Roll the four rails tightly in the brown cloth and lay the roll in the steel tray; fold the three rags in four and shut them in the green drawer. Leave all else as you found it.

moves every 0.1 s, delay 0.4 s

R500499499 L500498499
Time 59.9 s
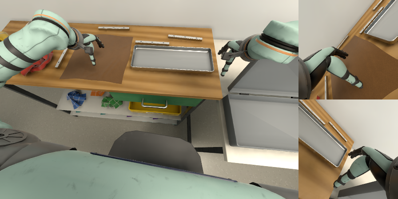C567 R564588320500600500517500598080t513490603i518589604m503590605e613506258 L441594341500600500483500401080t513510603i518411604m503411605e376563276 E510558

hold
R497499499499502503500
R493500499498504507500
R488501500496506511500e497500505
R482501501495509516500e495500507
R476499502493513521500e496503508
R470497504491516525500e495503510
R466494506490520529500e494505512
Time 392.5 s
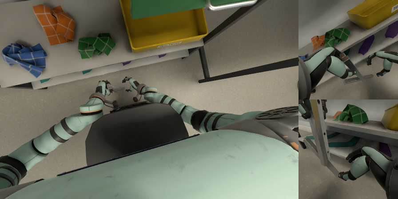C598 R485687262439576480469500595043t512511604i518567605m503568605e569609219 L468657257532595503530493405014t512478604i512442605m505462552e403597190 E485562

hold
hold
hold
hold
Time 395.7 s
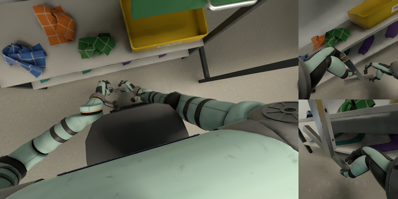C598 R477701259427564476469500595024t513522604i518558605m503559605e538606238 L468657257532595503530493405014t512478604i512442605m505462552e403597190 E485562

Rt502517493i499489496
Rt502517493i499486495m500496499
Rt504518492i499485494m501492497 Lt505469485i506530486
Rt505518492i500484494
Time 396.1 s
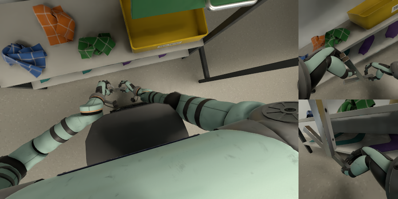C598 R477701259427564476469500595012t513530602i518552603m503556604e538606238 L468657257531595503530493405014t512478604i512442605m505462552e403597190 E485562

Rt505519492i499483493m500493498
Rt504512496i499487496m500497501 Lt504469486
Rt502507498m500499501
Rt501489506i501506503m500504504
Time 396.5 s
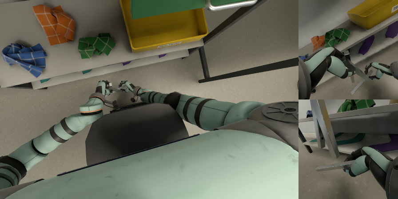C598 R477701259427564476469500595006t511533602i518552604m503552603e538606238 L468657257532595503530493405011t512477604i512444605m505462552e403597190 E485562

Rt501493505i500502502m500500502
Rt501495504i500500502m500499502
Rt500502501i500497500m500496500
Ri500495500m500495500
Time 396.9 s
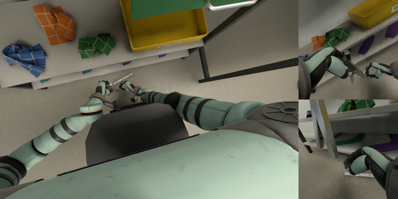C598 R477701259427564476469500595000t512541599i517546603m504548603e538606238 L468657257532595503530493405011t512477604i512444605m505462552e403597190 E485562

Ri500495500m500495500
Ri500495500m500496500
Rt501512496i499493497m500497498
Rt502519492i499488494m500495497
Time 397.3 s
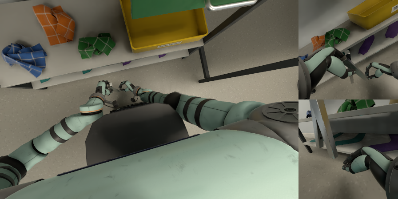C598 R477701259427564476469500595000t513535604i518547605m504547605e538606238 L468657257532595503530493405011t512477604i512444605m505462552e403597190 E485562

Rt501510496i499495497m500498498
Rt501503499i500498499m500500501
Rm500500501
Rt501502499i500498499m500499500
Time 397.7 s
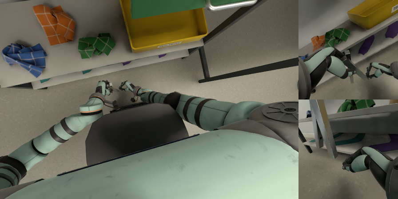C598 R477701259427564476469500595000t512536605i518543606m504543605e538606238 L468657257532595503530493405011t512477604i512444605m505462552e403597190 E485562

hold
hold
hold
hold
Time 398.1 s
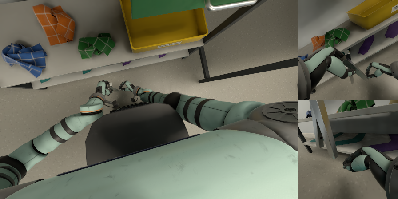C598 R477701259427564476469500595000t512538604i518545605m503543606e538606238 L468657257532595503530493405011t512477604i512444605m505462552e403597190 E485562

hold
hold
hold
hold
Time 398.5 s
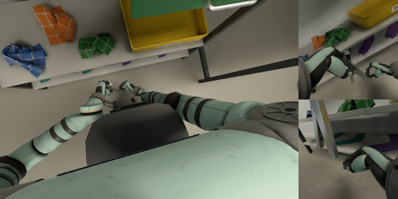C598 R477701259427564476469500595000t512537604i518545605m503543605e538606238 L468657257532595503530493405011t512477604i512444605m505462552e403597190 E485562

hold
hold
hold
hold
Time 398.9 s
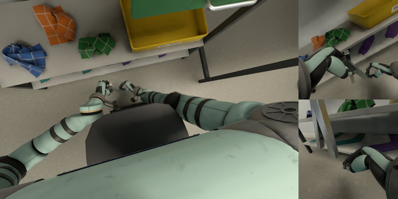C598 R477701259427564476469500595000t512537604i518545605m503543605e538606238 L468657257532595503530493405011t512477604i512444605m505462552e403597190 E485562

hold
hold
hold
hold
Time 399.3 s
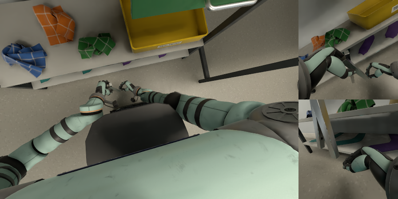C598 R477701259427564476469500595000t512537604i518545605m503543605e538606238 L468657257532595503530493405011t512477604i512444605m505462552e403597190 E485562

hold
hold
hold
hold
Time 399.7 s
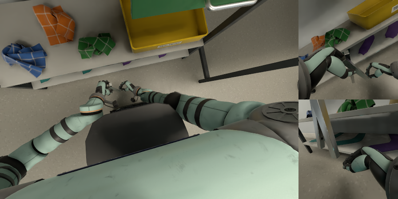C598 R477701259427564476469500595000t512537604i518545605m503543605e538606238 L468657257532595503530493405011t512477604i512444605m505462552e403597190 E485562

hold
hold
hold
hold
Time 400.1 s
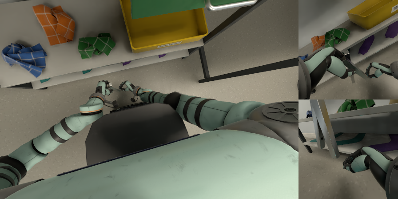C598 R477701259427564476469500595000t512537604i518545605m503543605e538606238 L468657257532595503530493405011t512477604i512444605m505462552e403597190 E485562

hold
hold
hold
hold
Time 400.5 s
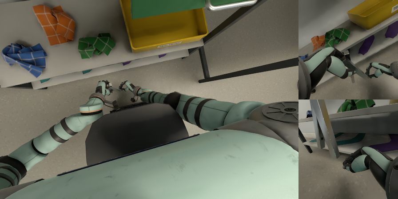C598 R477701259427564476469500595000t512537604i518545605m503543605e538606238 L468657257532595503530493405011t512477604i512444605m505462552e403597190 E485562

hold
hold
hold
hold
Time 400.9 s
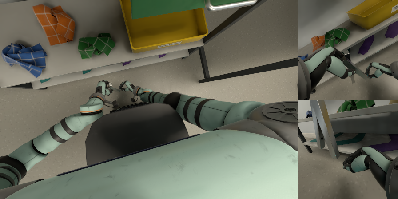C598 R477701259427564476469500595000t512537604i518545605m503543605e538606238 L468657257532595503530493405011t512477604i512444605m505462552e403597190 E485562

hold
R502500497499499499500
R501497500500500500500 L500498500
hold
hold
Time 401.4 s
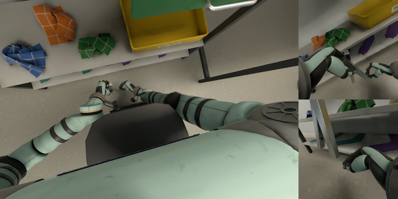C598 R477701259427564476469500595000t512537604i518545605m503543605e538606238 L468657257532595503530493405011t512477604i512444605m505462552e403597190 E485562

R500497499
hold
B499500500
B492500500
L501497499 B479500500
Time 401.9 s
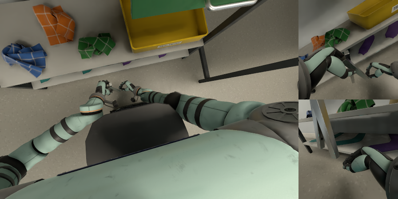C598 R477701259427564476469500595000t512537604i518545605m503543605e538606238 L468657257532595503530493405011t512477604i512444605m505462552e403597190 E485562

B466500500
R501495499 B456500500
L500497499 B447500500
Rt501504499i499497499 B441500500
B439500500
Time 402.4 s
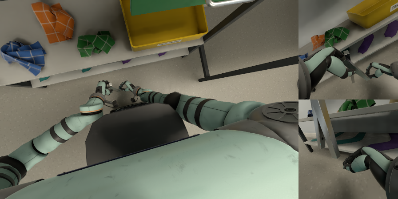C598 R477701258427564476470501595000t512537604i518545605m503543605e539606234 L468657256532595503530493405011t512477604i512444605m505462552e404597186 E485562

B441500500
Ri500497499 B446500500
Lt503469486 B454500501
Rt501503499 B465500501
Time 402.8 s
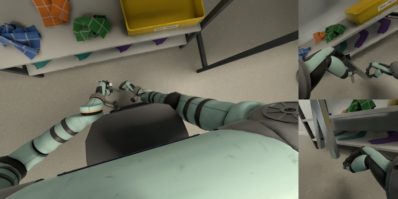C598 R477701258427564476469500595000t512537604i518545605m503543605e538606237 L468657257532595503530493405011t512477604i512444605m505462552e403597189 E485562

B478500500
Lt504469486 B491500500
hold
hold
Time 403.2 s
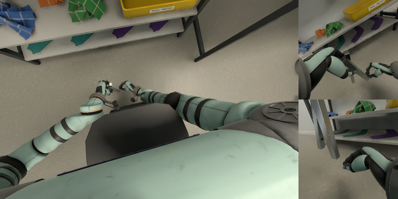C598 R477701259427564477469500595000t512538604i518545605m503543605e538606239 L468657258532595503530493405011t512477604i512444605m505462552e403598191 E485562

hold
hold
hold
hold
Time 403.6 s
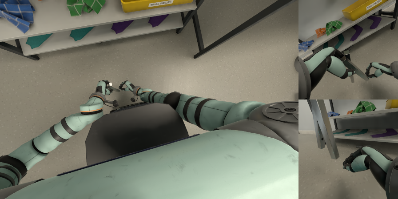C598 R477701259427564476470501595000t512537604i518545605m503543605e538606238 L468658258532595503530493405011t511477604i512443605m505462552e403597190 E485562

L500498500
Lt505469486
hold
hold
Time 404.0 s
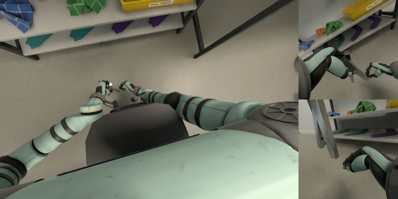C598 R477701259427564476469500595000t512537604i518545605m503543605e538606238 L468657257532595503530493405011t511477604i512443605m505462552e403597190 E485562

hold
hold
Rt500503499
hold
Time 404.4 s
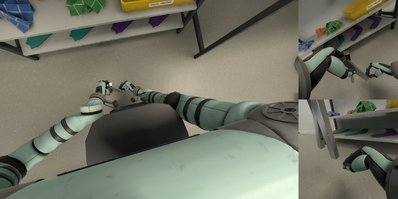C598 R477701259427564476469500595000t512537604i518545605m503543605e538606238 L468658257532595503530493405011t512477604i512444605m505462552e403597190 E485562

hold
hold
hold
hold
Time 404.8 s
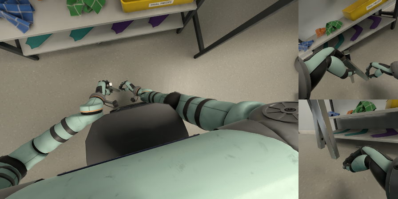C598 R477701259427564476469500595000t512537604i518545605m503543605e538606238 L468658257532595503530493405011t512477604i512444605m505462552e403597190 E485562

hold
hold
hold
hold
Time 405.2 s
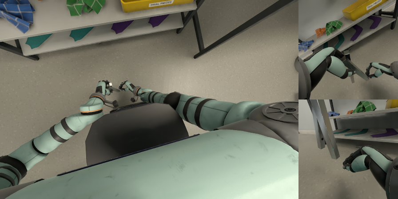C598 R477701259427564476469500595000t512537604i518545605m503543605e538606238 L468658257532595503530493405011t512477604i512444605m505462552e403597190 E485562

hold
hold
hold
hold
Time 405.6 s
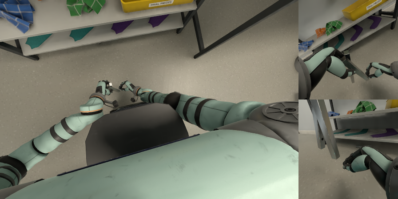C598 R477701259427564476469500595000t512537604i518545605m503543605e538606238 L468658257532595503530493405011t512477604i512444605m505462552e403597190 E485562

hold
hold
hold
hold
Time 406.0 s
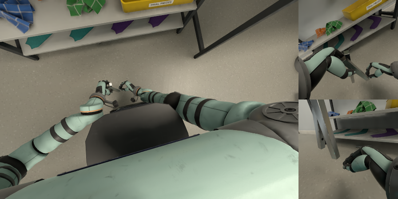C598 R477701259427564476469500595000t512537604i518545605m503543605e538606238 L468658257532595503530493405011t512477604i512444605m505462552e403597190 E485562

hold
R502499500500500499500
R505501500500500498500e509503498
R510504501500500496500e518505494
R515506502500500494500e524506492
R522506505500500491500e530506490
R530505508501500488500e536505487
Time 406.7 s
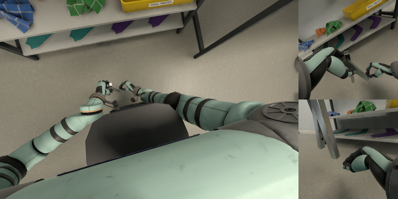C598 R477701259428565476469501595000t512537604i518545605m503543605e538606238 L468658257532595503530493405011t512477604i512444605m505462552e403597190 E485562

R538502512502500486500e540503484
R546498515504500484500 L501498499
R554493518505501483500
R558486519506502481500
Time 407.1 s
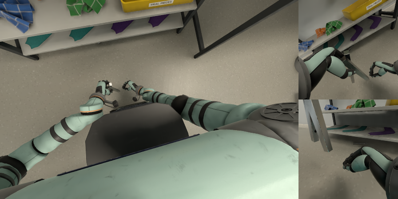C598 R485705260436573476470505595000t512537604i518545605m503543605e553609232 L468658257532595503530493405011t512477604i512444605m505462552e403597190 E485562

R560478519507502480500
R561471519508502480500e542488480
R557467517508502481500e538486483
R549466515508502483500e531486485
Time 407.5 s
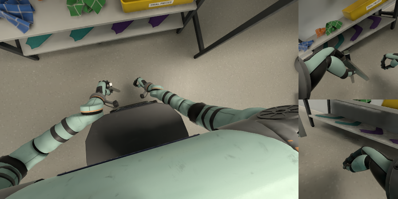C598 R504705267453586480471507596000t512537604i518545605m503543605e568609226 L468658257532595503530493405011t512477604i512444605m505462552e403597190 E485562

R540467512507502486500e525487488
R531472508506501489500e519489491
R521479505504501492500e512492494
R510488503503501495500
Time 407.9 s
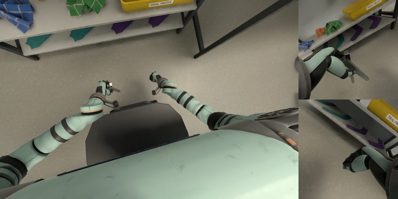C598 R532694275481598490476505597000t512537604i518545605m503543605e587604217 L468658257532595503530493405011t512477604i512444605m505462552e403597190 E485562

R503495501
Lt505469486
hold
hold
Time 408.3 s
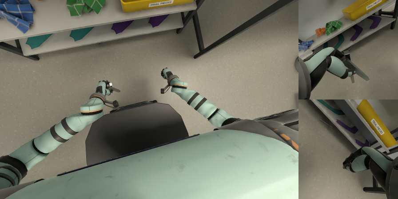C598 R547682279499600499479501598000t512537604i518545605m503543605e596598212 L468658257531595503530493405011t512477604i512444605m505462552e403597190 E485562

hold
hold
R499499499 Lt504469486
hold
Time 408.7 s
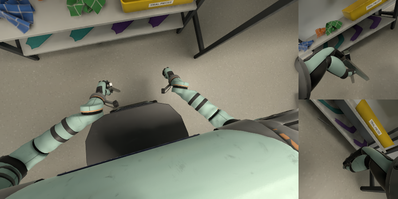C598 R547682279500600500479500598000t512537604i518545605m503543605e596598211 L468658257531595503530493405011t512477604i512444605m505462552e403597190 E485562

hold
hold
R500497500 L500495500e502499497
R500492501e495496497 L499490501501500500500e509497488
